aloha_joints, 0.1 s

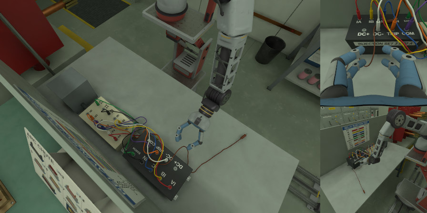R joints -58 65 98 69 -48 71, 645 472 122, 82 2 -57, 2 -100 0, 40, tips 19 -28 146, 18 28 147, -18 28 147, -18 -28 147. Torso joints 591. Base. Camera 862 500 830, -36 -28 -89, -64 77 1
[-1.020, 1.140, 1.708, 1.209, -0.834, 1.238, 0.32, 0.019, -0.028, 0.146, 0.018, 0.028, 0.147, -0.018, 0.028, 0.147, -0.018, -0.028, 0.147, 0.591, 0.000, 0.000, 0.000]

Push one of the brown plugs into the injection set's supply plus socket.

[-1.011, 1.139, 1.703, 1.209, -0.810, 1.232, 0.28, 0.019, -0.025, 0.146, 0.018, 0.024, 0.147, -0.018, 0.025, 0.147, -0.018, -0.024, 0.147, 0.591, 0.000, 0.000, 0.000]
